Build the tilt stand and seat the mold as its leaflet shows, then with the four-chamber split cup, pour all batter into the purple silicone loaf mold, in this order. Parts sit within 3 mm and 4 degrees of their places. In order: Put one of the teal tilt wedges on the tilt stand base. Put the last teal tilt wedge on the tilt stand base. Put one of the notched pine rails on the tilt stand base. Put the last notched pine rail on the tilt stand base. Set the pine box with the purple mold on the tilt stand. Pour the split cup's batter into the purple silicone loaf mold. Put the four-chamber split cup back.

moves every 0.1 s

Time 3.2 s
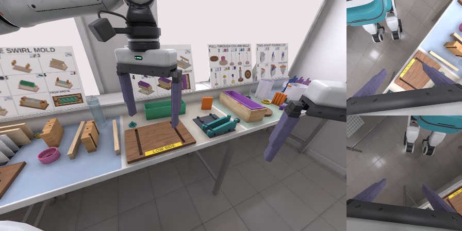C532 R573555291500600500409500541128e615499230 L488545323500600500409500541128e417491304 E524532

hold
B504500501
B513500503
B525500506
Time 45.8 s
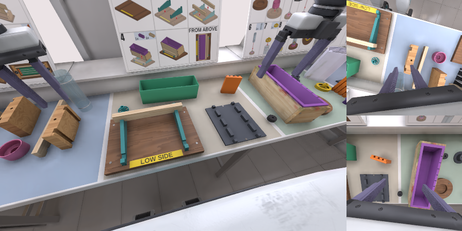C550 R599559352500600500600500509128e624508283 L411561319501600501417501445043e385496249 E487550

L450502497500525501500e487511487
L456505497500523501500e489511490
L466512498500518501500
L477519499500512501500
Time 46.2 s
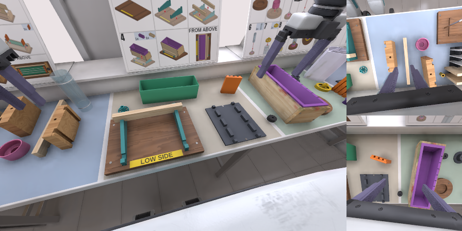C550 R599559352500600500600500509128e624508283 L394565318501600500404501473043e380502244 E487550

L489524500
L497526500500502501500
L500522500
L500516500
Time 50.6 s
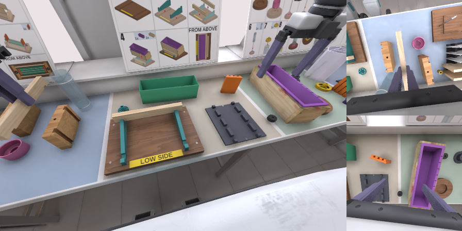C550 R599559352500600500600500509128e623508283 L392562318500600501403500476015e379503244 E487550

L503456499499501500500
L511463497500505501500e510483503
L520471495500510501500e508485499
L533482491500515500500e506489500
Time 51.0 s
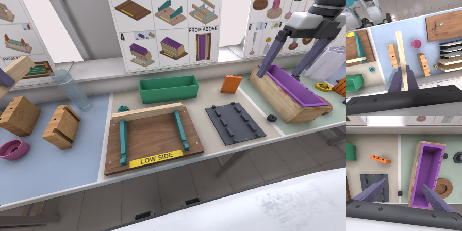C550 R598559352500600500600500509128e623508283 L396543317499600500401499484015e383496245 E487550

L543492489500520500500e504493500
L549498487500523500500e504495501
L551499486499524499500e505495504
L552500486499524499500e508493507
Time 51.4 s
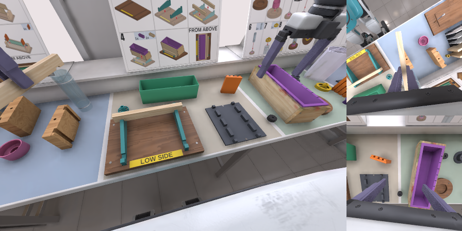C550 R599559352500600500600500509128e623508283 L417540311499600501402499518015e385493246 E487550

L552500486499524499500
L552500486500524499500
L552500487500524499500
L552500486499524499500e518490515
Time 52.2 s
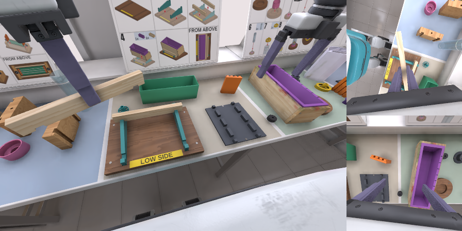C550 R599559352500600500600500509128e623508283 L463541299499600500440500580015e401485259 E487550

L552501486500524499500e530493519
L547503487500522499500
L541506489500519499500
L530514493500513499500
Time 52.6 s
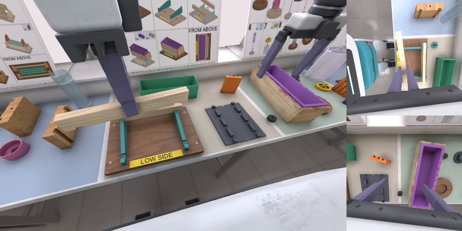C550 R599559352500600500600500509128e623508283 L484542293499600501470499595015e414483267 E487550

L518521496500508499500
L508527498500504499500e503507507
L502530500
L500532500500500500500
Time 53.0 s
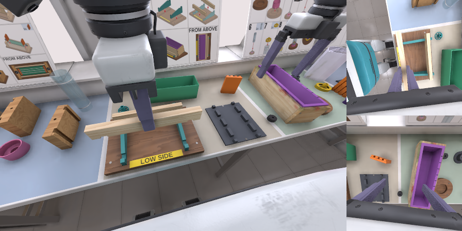C550 R599559352500600500600500509128e623508283 L489553292500600500477500597015e417486271 E487550

L500532500
L500532500
L500532500e500509507
L500530500e501508506
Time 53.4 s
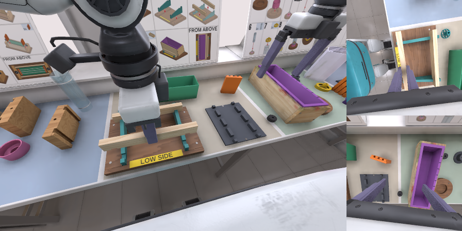C550 R599559352500600500600500509128e623508283 L489566292500600500477500597015e416491274 E487550

L500528500e501509506
L499523500
L499516500
L500509500
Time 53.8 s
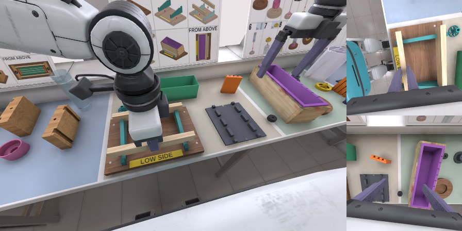C550 R599559352500600500600500509128e623508283 L489578292500600500477500597015e417495277 E487550

L500504500
hold
L500500500
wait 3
L500501500
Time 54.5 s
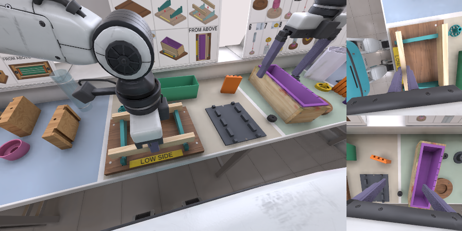C550 R599559352500600500600500509128e623508283 L489579292500600501477499597015e417496277 E487550

L500503501
L500505501
L500505501
L500505500
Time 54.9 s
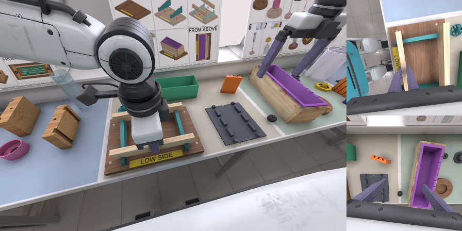C550 R599559352500600500600500509128e623508283 L489581292500600501477500597015e417497278 E487550

L500504500
L500502499
L500502499
L501503499
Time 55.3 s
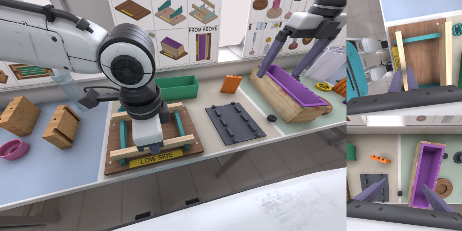C550 R599559352500600500600500509128e623508283 L489583292500600501477499597015e417497278 E487550

L501503499
L500504499
L500505499
L500505500
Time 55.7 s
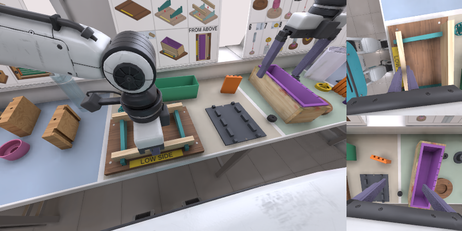C550 R599559352500600500600500509128e623508283 L489584292500600501477499597015e417498279 E487550

L500505500499500500500
L500505500
L499507500
L499508500
L500500500
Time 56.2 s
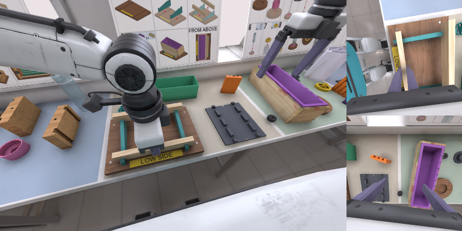C550 R599559352500600500600500509128e623508283 L489585292500600500477500597015e417499279 E487550

hold
hold
hold
hold
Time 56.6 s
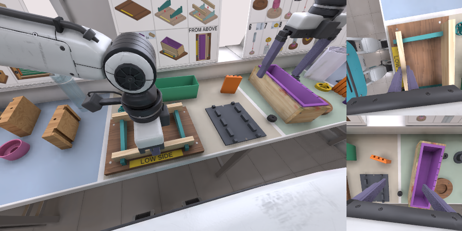C550 R599559352500600500600500509128e623508283 L489585292500600500477500597015e417499279 E487550

hold
L500500500500500500525
hold
hold
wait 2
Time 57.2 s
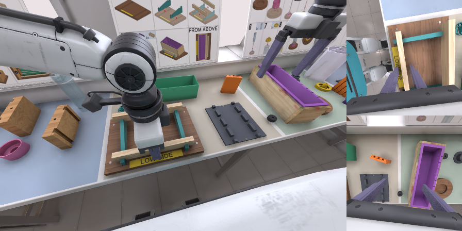C550 R599559352500600500600500509128e623508283 L489585292500600500477500597040e417499279 E487550

hold
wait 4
R505501502 L500495500
R512502504 L500488500
R523505507 L500479500
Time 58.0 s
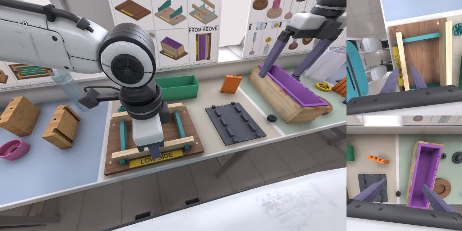C550 R602560353500600500600500509128e624508283 L489581292500600500477500597040e417498279 E487550

R532507510 L499471500
R537510512 L496465501
R537511512 L490465501e491486487
R528511509 L480472502e483489484
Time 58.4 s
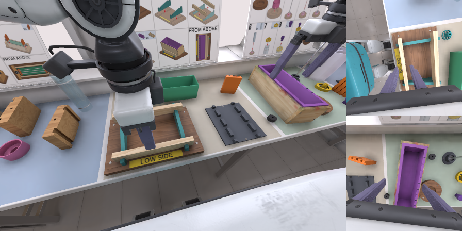C550 R618564358499600499600501509128e623511285 L486567292500600500477500597040e414493274 E487550

R517510505 L470480502
R508507502 L459488503
R503503501 L453493504
R500501500 L450495504e464510475
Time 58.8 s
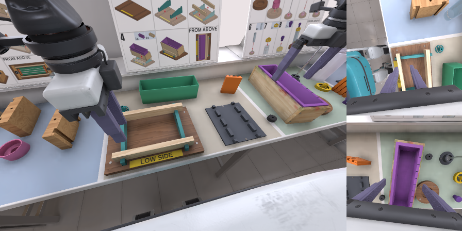C550 R621567359499600500600501509128e623512285 L468562294501600500477500597040e400494265 E487550

R499501500500500499500 L450495504e467510473
R500500500 L450495504e470511473
L450495504e473512473
L450495504e476513474
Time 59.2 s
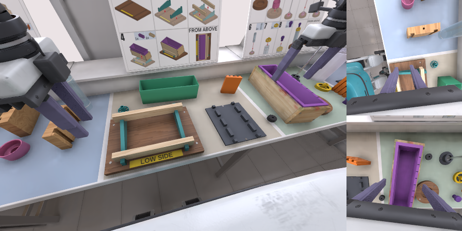C550 R621567359500600500600500509128e623512285 L445559295501600500477500597040e386499253 E487550

L451495504e479513475
L455497504e484511478
L461498503
L472500502
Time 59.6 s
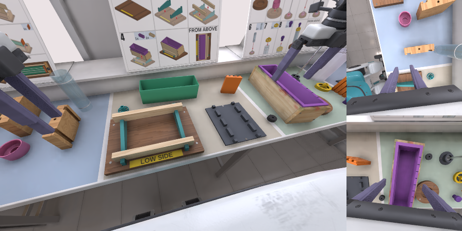C550 R621567359500600500600500509128e623512285 L427558297501600500477500597040e378505243 E487550

L483502502
L492503501
L497503501
L500502500
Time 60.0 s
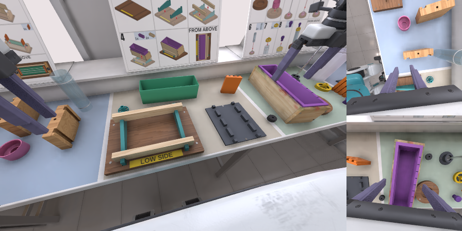C550 R621567359500600500600500509128e623512285 L423559297500600500477500597040e376507241 E487550

hold
hold
hold
R500504500
R499509500
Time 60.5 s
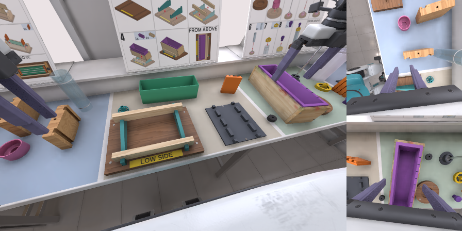C550 R621567359500600500600500509128e623512285 L424559297500600500477500597040e376507241 E487550

R499516500500499500500
R500520500
R500520500
R500518500
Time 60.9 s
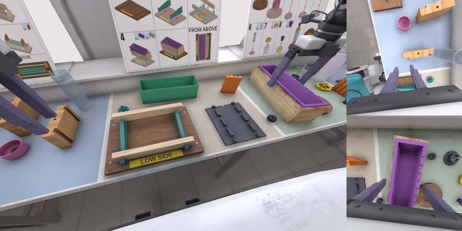C550 R621575359500600500599500510128e625515285 L424559297500600500477500597040e376507241 E487550

R500512500
R500506500
hold
R500501500
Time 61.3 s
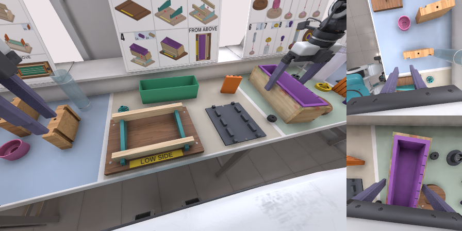C550 R621579359500600500599500510128e625516284 L424559297500600500477500597040e376507241 E487550

hold
hold
R500500500501500500460
R500499500501500500460
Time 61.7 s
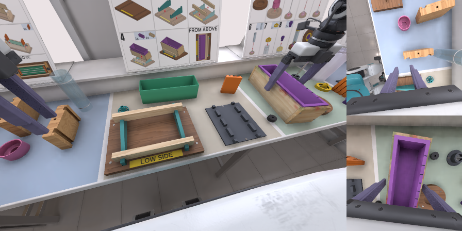C550 R621579359500600500599500510128e625516284 L424559297500600500477500597040e376507241 E487550

R500499500500500500460
R500500500500500500460
R500500500500500500490
R500500500500500500490
R500500500500500500490
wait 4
R500495500
R500488500
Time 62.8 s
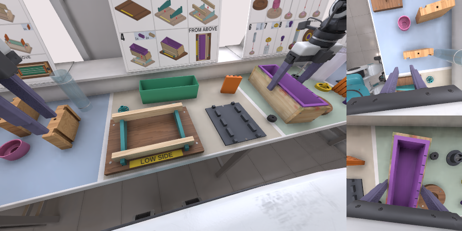C550 R621579359500600501599500510105e626516284 L424559297500600500477500597040e376507241 E487550

R499474501
R498462501
R498451500
R498449499500501500500
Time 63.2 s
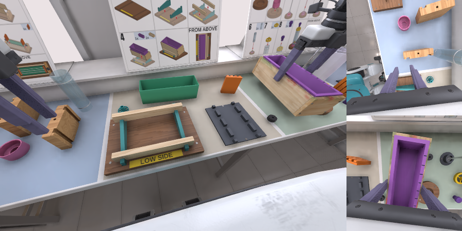C550 R621565359500600500600500510105e623512285 L424559297500600500477500597040e376507241 E487550

R491455497500502500500
R482465493500505501500
R470476487501509501500
R460486483501512502500
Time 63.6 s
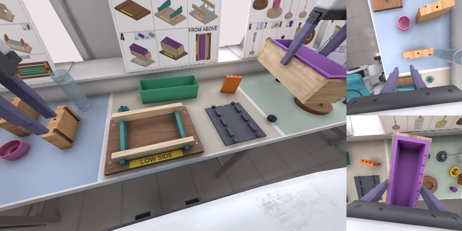C550 R615551357499600500600501503105e621507285 L424559297500600500477500597040e376507241 E487550

R453493480500513503500
R449497478499514503500
R448498478500514503500e502497495
R448497478500514503500e500494496
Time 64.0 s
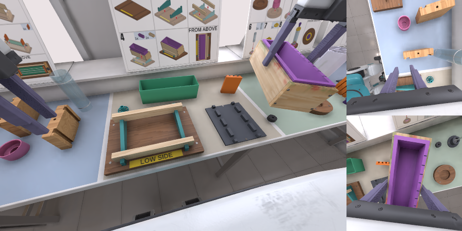C550 R594549348497600502598503481105e624507282 L424559297500600500477500597040e376507241 E487550

R448497478500515503500e498493499
R447497478500515503500e496492501
R447498478500515503500e493490503
R447498479501514503500e490487505
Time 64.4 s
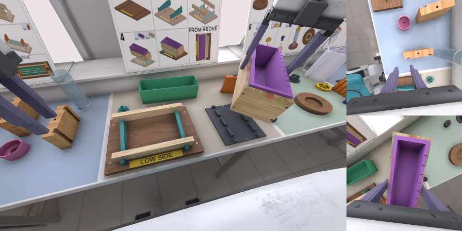C550 R569549338494600504589507456105e622503282 L424559297500600500477500597040e376507241 E487550

R447497479501514503500e488485506
R448497479501515503500e484482508
R448497479501515503500e481480508
R447497479501514503500e476477508
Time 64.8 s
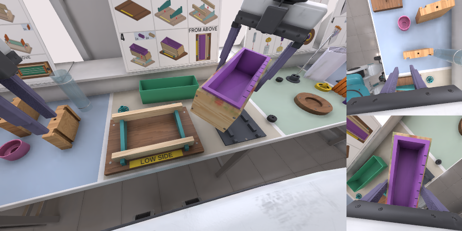C550 R546549329492599508576511436105e615496285 L424559297500600500477500597040e376507241 E487550

R447497479501515503500e472475509
R448497479501515503500e468474508
R448497478502514502500e464473506
R448497479502515502500e459473505
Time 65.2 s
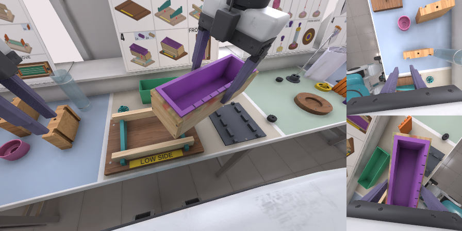C550 R524549319492599513559515420105e601484289 L424559297500600500477500597040e376507241 E487550

R447497479502515502500e455474503
R448498479502514503500e452475499
R448498480502514503500
R450498481502514502500
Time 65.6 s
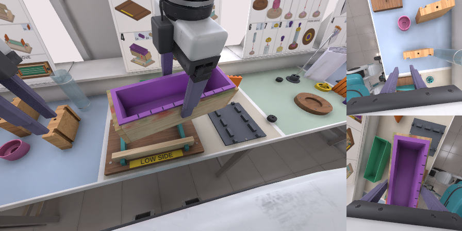C550 R501549310494598517538518409105e579473289 L424559297500600500477500597040e376507241 E487550

R457503483502512502500
R466509487502509502500
R479515492501506501500
R489519497500503501500
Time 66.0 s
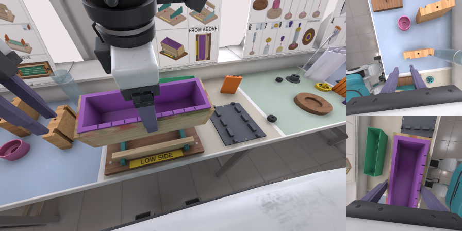C550 R487554304496598520523521405105e562469287 L424559297500600500477500597040e376507241 E487550

R496519500
R500515500
R500507500
R500501500e497498496
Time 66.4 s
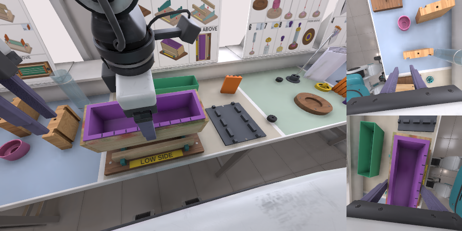C550 R486561304495598520523521405105e560470289 L424559297500600500477500597040e376507241 E487550

R500499500
hold
hold
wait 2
R500498499501500500500
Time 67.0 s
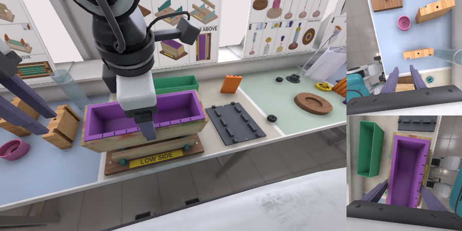C550 R486562304495598520523521405105e560470288 L424559297500600500477500597040e376507241 E487550

R501499499
R501500500
R500501501
R500502500
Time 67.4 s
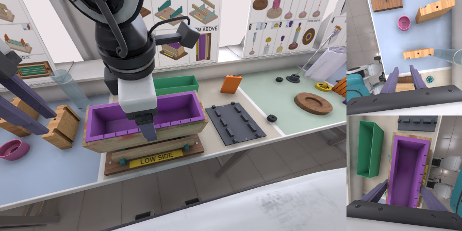C550 R486563304495598521523521405105e559470288 L424559297500600500477500597040e376507241 E487550

R500502500e497498497
R500502501e496498497
R500502501e497499498
R500503501e497500499
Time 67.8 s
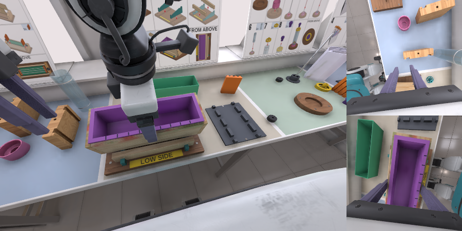C550 R486565305496598521523521405105e558470287 L424559297500600500477500597040e376507241 E487550

R500502501e497500499
R500502500e497499498
R500503500e497499498
R500503501e497500499
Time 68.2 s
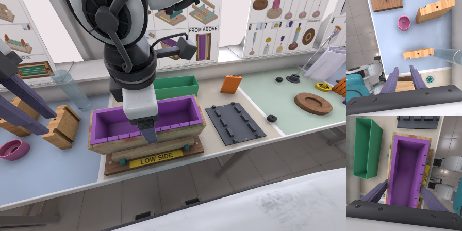C550 R486568305495598521523521405105e557470287 L424559297500600500477500597040e376507241 E487550

R500502501e497500499
R500502500e497500499
R500504501e497500498
R500505501
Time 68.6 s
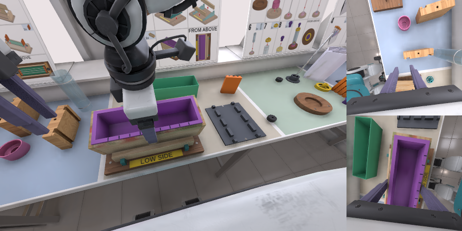C550 R486568306496598520523521405105e556470287 L424559297500600500477500597040e376507241 E487550

R500498500500500500500
R500498500501500500500
hold
hold
